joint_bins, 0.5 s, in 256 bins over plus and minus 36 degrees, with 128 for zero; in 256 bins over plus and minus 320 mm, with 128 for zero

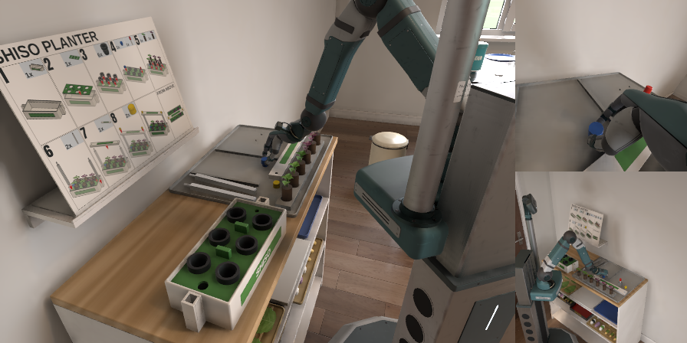R joints -34 35 126 -27 44, 484 324 893, 0 50 -87, 100 1 0, 11, tips 15 27 124, 15 64 125, 7 44 70. Torso joints 649. Base. Camera -497 587 1438, 84 -20 -51, -25 -97 -4

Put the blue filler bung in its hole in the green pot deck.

123 114 134 134 130 0 128 128 128 128 128 128 128 128 127 128 128 128 128
